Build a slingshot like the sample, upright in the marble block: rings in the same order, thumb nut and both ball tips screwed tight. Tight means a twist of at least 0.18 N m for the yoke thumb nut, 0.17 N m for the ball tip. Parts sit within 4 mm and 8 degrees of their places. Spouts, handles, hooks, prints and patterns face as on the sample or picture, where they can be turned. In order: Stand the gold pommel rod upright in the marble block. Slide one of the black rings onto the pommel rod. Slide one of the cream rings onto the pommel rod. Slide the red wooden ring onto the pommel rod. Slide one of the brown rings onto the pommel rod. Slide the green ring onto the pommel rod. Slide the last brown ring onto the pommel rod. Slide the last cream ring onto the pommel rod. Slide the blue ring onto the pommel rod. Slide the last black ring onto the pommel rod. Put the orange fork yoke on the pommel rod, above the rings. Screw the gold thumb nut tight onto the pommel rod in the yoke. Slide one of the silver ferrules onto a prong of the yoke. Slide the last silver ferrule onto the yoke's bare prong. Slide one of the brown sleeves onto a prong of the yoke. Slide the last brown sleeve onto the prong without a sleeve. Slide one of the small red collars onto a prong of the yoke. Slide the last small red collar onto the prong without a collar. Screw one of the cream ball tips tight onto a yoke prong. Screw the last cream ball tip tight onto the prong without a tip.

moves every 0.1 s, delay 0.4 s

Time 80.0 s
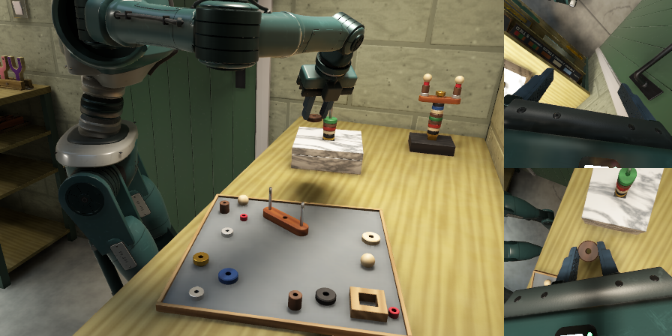C524 R535569480488587548597500523032e491518399 L485538600501600500489500599110e419488635

R520492535
R514497525
R508500514
R503501505
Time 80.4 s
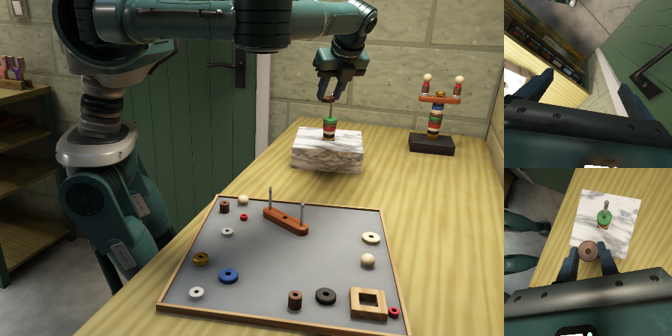C524 R546563500488587548597501523032e503515418 L485538600501600500489500599110e419488635

hold
hold
hold
hold
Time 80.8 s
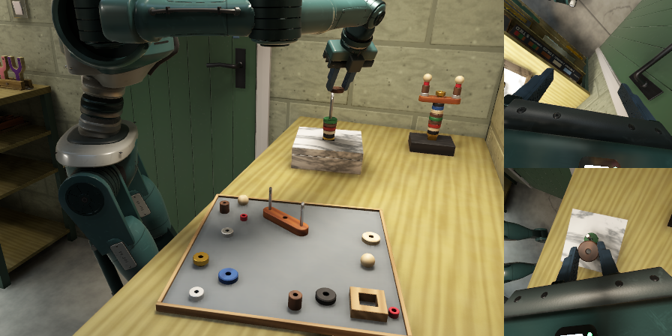C524 R553561511488587548597500523032e507514431 L485538600501600500489500599110e418488635

R498501508
R496502516
R496502517
R498503511
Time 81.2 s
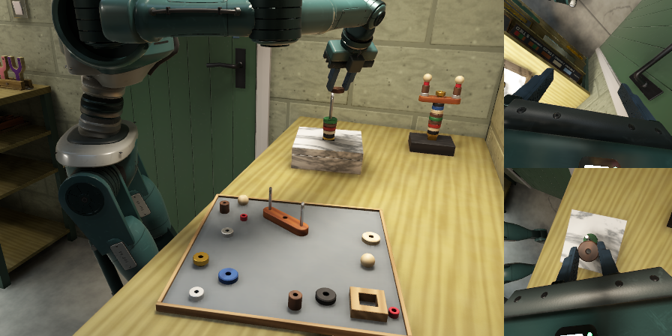C524 R553561511489587548597500523032e507514431 L485538600501600500489500599110e418488635

R499505505
R500507501
hold
hold
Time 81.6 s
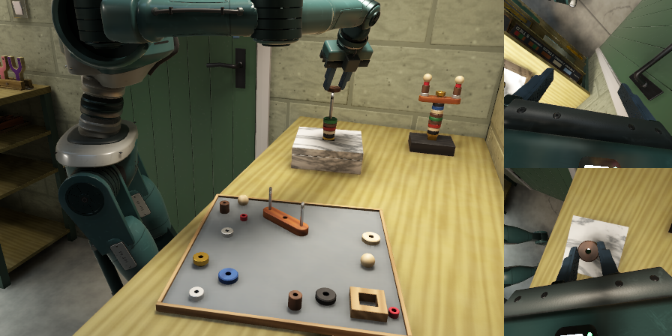C524 R552562517488587548597500523032e508514435 L485538600501600500489500599110e418488635

R500500500
hold
R500501500
R500505499503500501500
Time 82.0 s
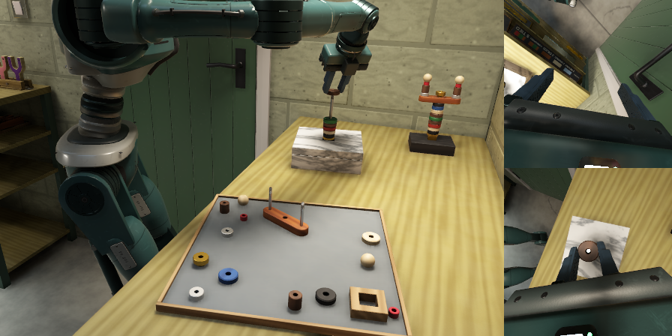C524 R552564518489587548597500523032e508516436 L485538600501600500489500599110e418488635

R500510499506500501500
R500513499505500501500
R501514499
R500513500498500499500
R500513501495500499500
R500516501495500499500
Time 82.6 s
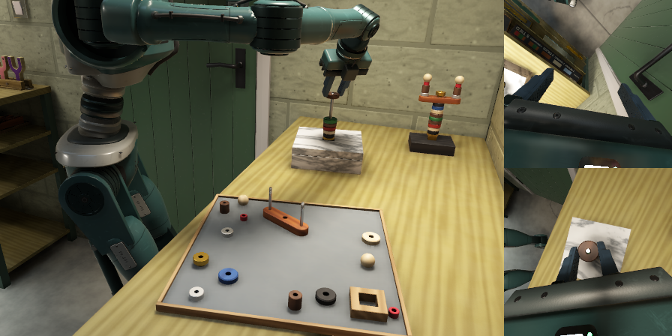C524 R552567517488584553597500523032e508518434 L485538600501600500489500599110e418488635

R500520501497500499500
R499518500
R500513500
R500509500
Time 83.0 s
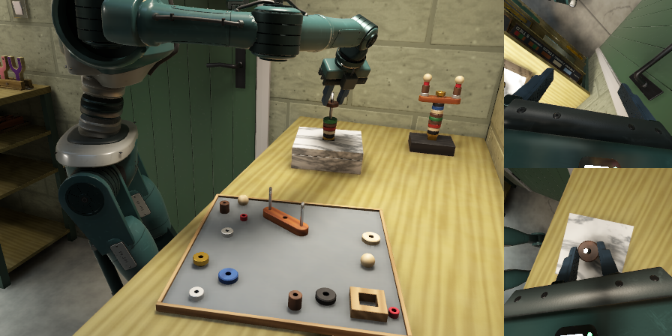C524 R552573518488586550597500523032e508521435 L485538600501600500489500599110e418488635

R500506500
R500503500
hold
R500502500499500500500
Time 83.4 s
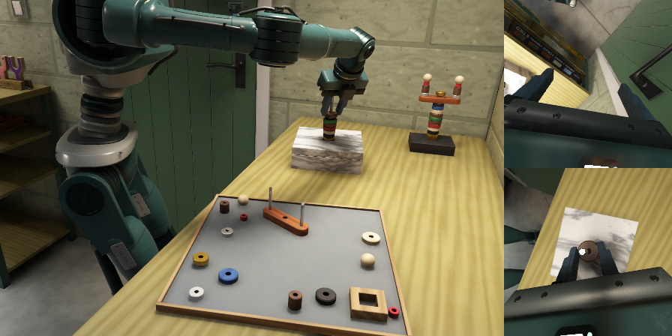C524 R552580518489587548597500523032e508523436 L485538600501600500489500599110e418488635

hold
R501502499500500500511
R501502499500500500500
hold
hold
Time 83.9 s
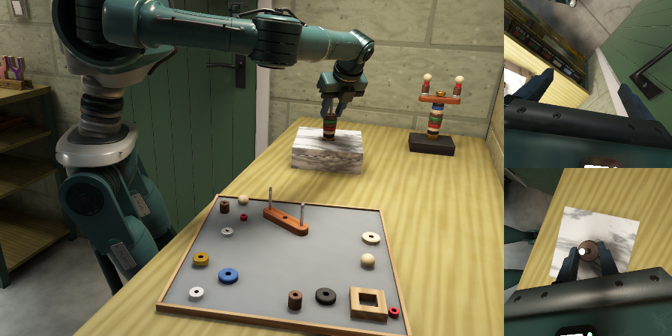C524 R552581518489587548597500523032e508524436 L485538600501600500489500599110e418488635

hold
hold
hold
R502491493500503500500
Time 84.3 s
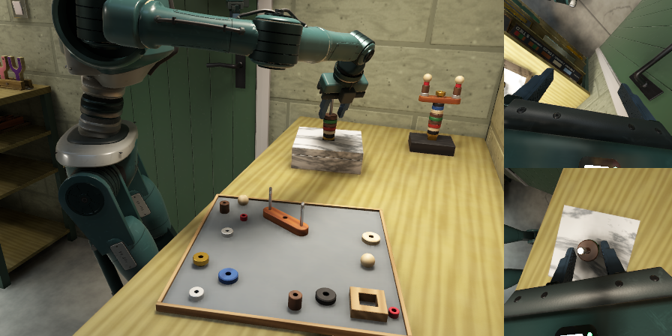C524 R552581518489587548597500523043e508524437 L485538600501600500489500599110e418488635

R504484484500506500500
R508488469500511500500
R512498457500515500500e490493462
R514506450500518500500e487495459
R513511449500519500503
R511513448500519500500
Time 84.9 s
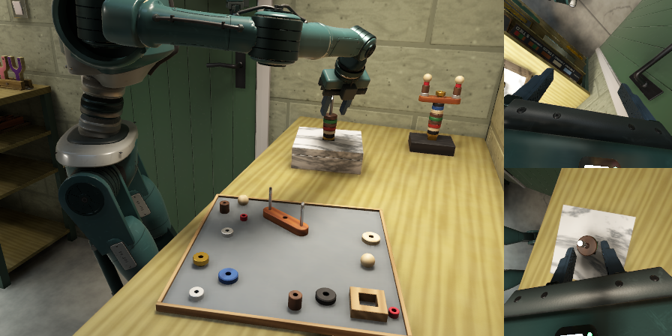C524 R553578514491587548598500519043e508522433 L486538600501600500489500599110e418488635

R510512448500518500500
R508513447500518501500
R506513448500519501500
R504513449500519500500
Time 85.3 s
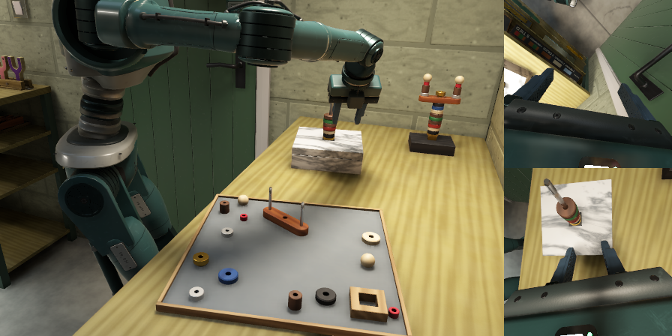C524 R558579494504587549600499493046e502521416 L485538600501600500489500599110e418488634

R502513447500519500500
R500513447500518500500e477497475
R498513447500518500500
R496512447499519500500
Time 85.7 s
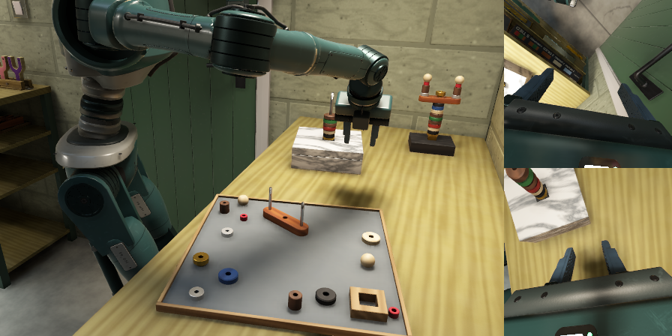C524 R561585472517587546594500466046e494522402 L486538600501600500489500599110e418488634

R493513447499519500500
R492513448500518500500
R491514448500518500500
R491517452500517500500
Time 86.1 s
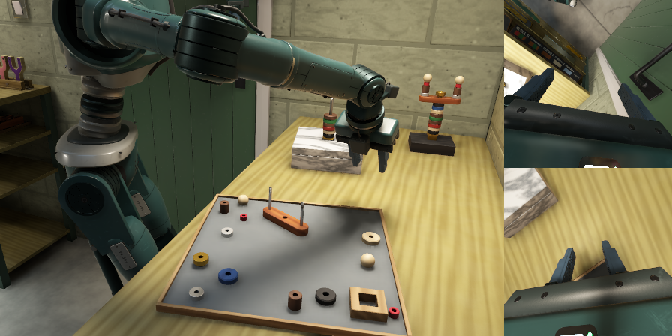C524 R561590449529587540581500441046e483521391 L486538600501600500489500599110e418488635

R491520458500515500500
R495520472500510500500
R497517486500505500500
R499510495499502500500
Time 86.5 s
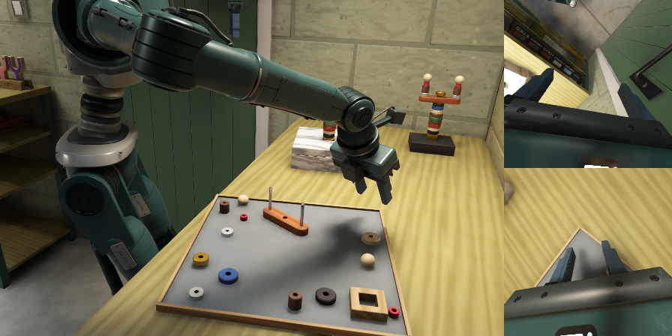C524 R557596426539587530561500421046e471522382 L485538600501600500489500599110e419488635

hold
hold
hold
R500504501
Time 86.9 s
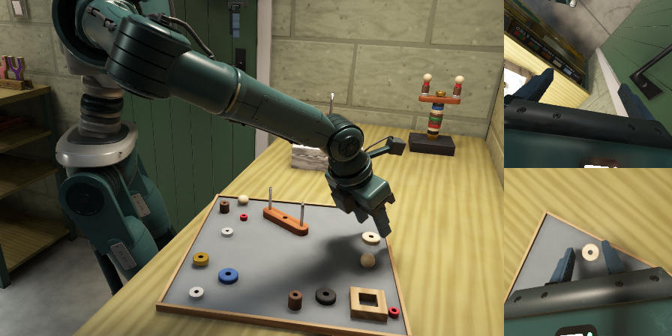C524 R554604413543587524548500412046e467523380 L485538600501600500489500599110e418488635

R500509501
R500509500
R500506500
R500503500
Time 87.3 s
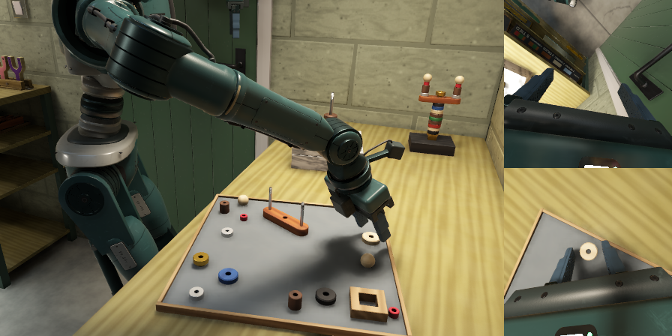C524 R554605413544587523548499412046e467523380 L485538600501600500489500599110e418488635

hold
hold
hold
R500500500500500500460
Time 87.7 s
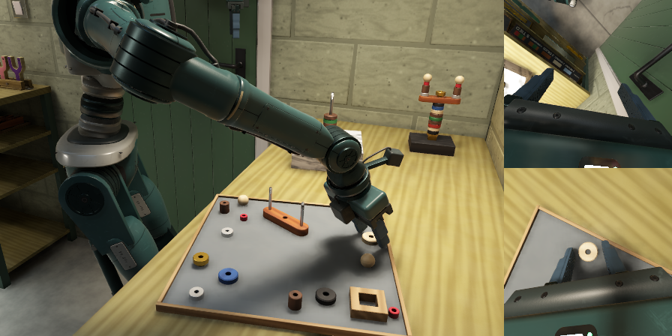C524 R554608413544587523548499412046e468524380 L485538600501600500489500599110e418488635

R500500500500500500460
R500500500500500500460
R500500500500500500464
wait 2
R500494503
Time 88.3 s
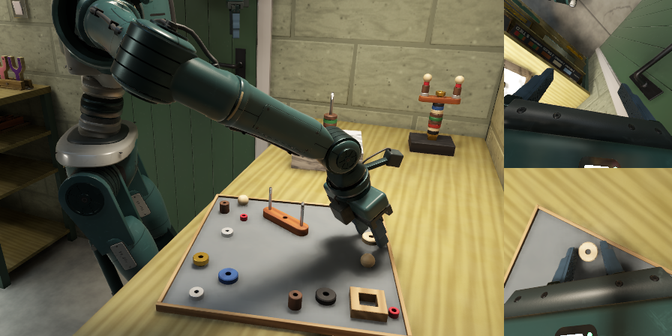C524 R554608413544587523548499412036e468525380 L485538600501600500489500599110e418488635

R499485508
R499476518
R498472532501499500500e502490500
R497472542e507490503
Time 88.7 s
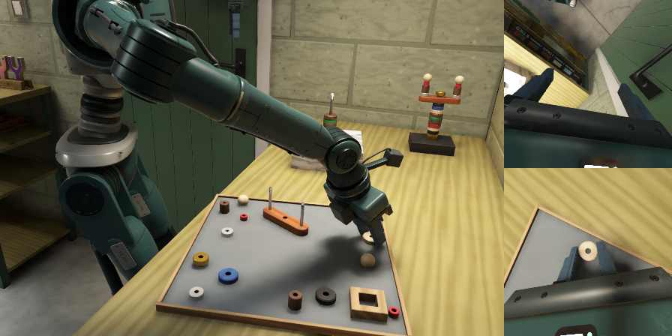C524 R554608413544587523548499412029e468525380 L485538600501600500489500599110e418488635

R496475547500498500500
R496477549
R496479550
R496479551500499500500
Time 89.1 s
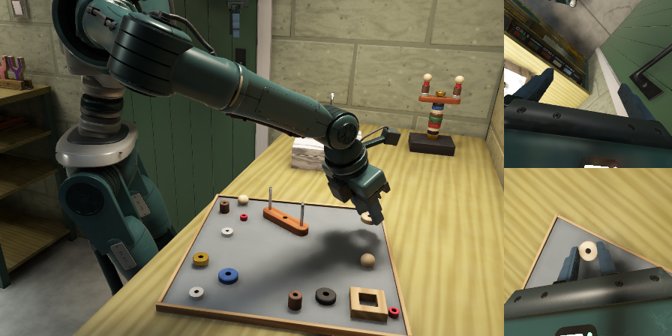C524 R554599421544587523548499412029e467522380 L485538600501600500489500599110e418488635

R496480550500498500500
R496479550e525492519
R496480550501499501500e526490521
R496480550500498501500
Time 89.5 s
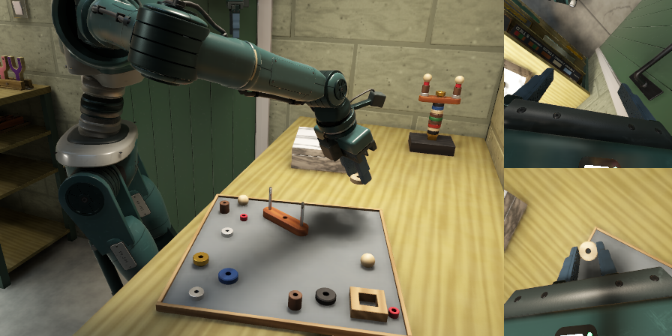C524 R552589442544587524549499413029e473519383 L485538600501600500489500599110e419488635

R496480550500498500500
R495479551
R496479550500499500500
R497480549e523487535
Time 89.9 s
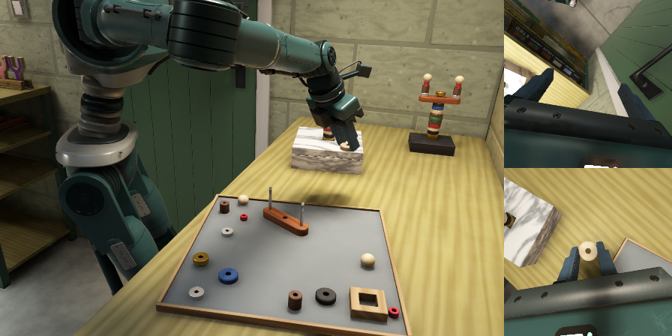C524 R551580463543587525551499414029e484516391 L485538600501600500489500599110e419488635

R496480550501499500500
R496481549500498500500
R496483547
R497487539
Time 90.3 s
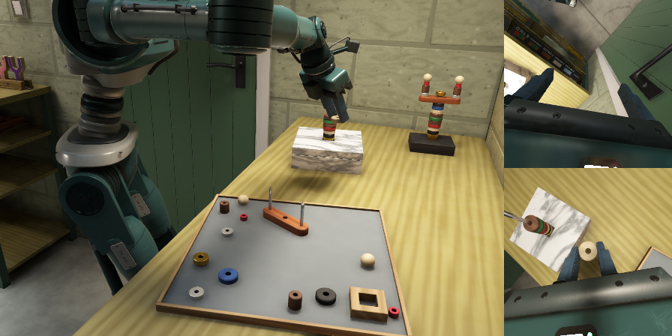C524 R550571485543587525553499415029e495514404 L485538600501600500489500599110e419488635

R498493528
R499497516501499499500
R499500506
hold
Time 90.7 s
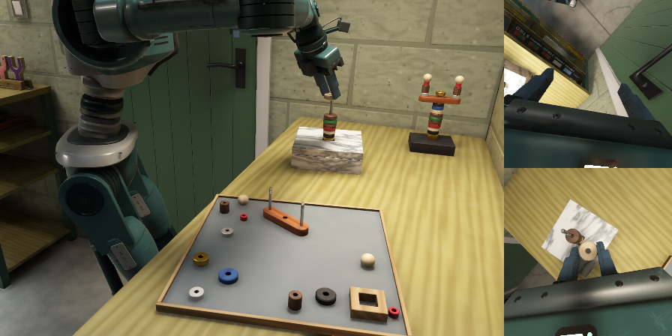C524 R548563506542587526554499416029e504509421 L485538600501600500489500599110e418488635

hold
R500500500
R504500502
R510501507
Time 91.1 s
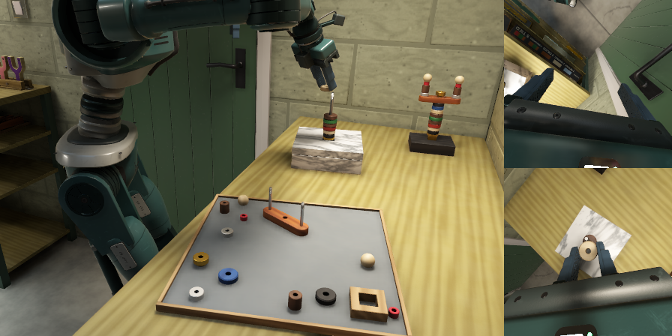C524 R548561514543586527555499416029e506508427 L485538600501600500489500599110e418488635

R513502509
R510502507
R506503504
R502506501
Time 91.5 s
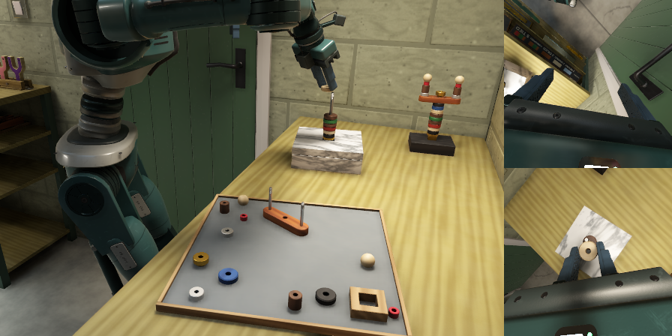C524 R549561515543586527555499416029e506508428 L485538600501600500489500599110e418488635

R501506500
hold
R500501500
hold
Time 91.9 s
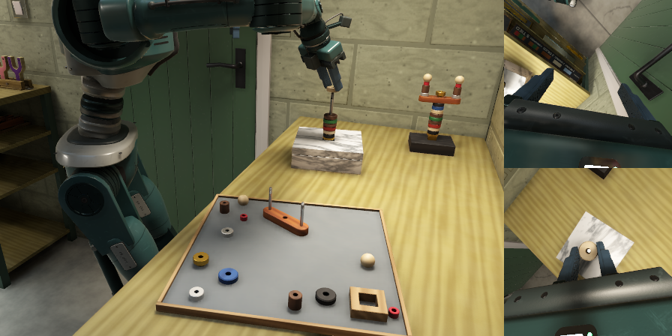C524 R553562517543586527555499416029e507510432 L485538600501600500489500599110e418488635

hold
R499506499502500498500
R499511499503500495500
R499513499503500496500e499505494
R499513500501500499500
R500515501498500503500
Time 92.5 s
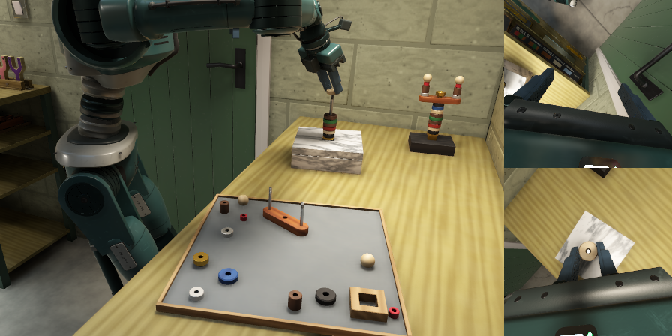C524 R553564517543586527555499416029e507510432 L485538600501600500489500599110e418488635

R501517501496500505500
R501517501
R501516500499500501500
R500512499
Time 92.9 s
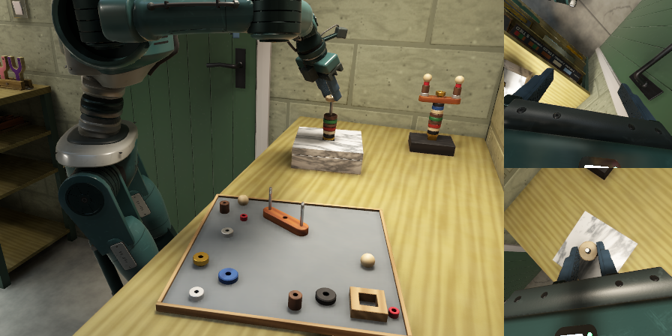C524 R552569517547583530555499416029e507513430 L485538600501600500489500599110e418488635

R500507500
hold
hold
hold
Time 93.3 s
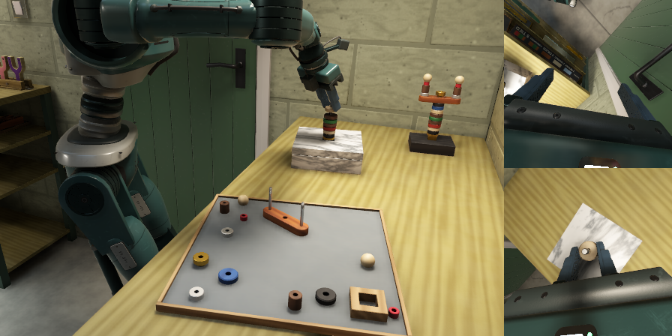C524 R553576517542587527555499416029e508516433 L485538600501600500489500599110e418488635

R500501500500500500511
hold
hold
hold
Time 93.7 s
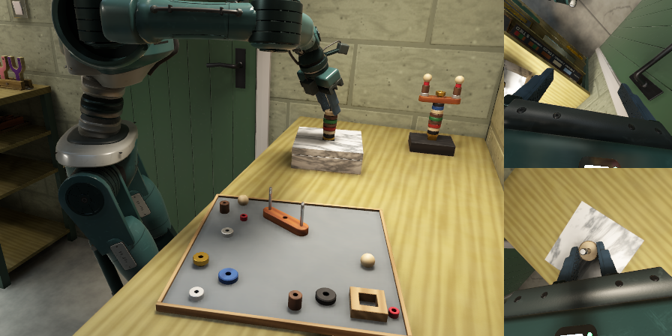C524 R553578517543586527555499416029e508517433 L485538600501600500489500599110e418488635

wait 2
R491494494
R481489486
R474489473500497500500
R471494462500493500500
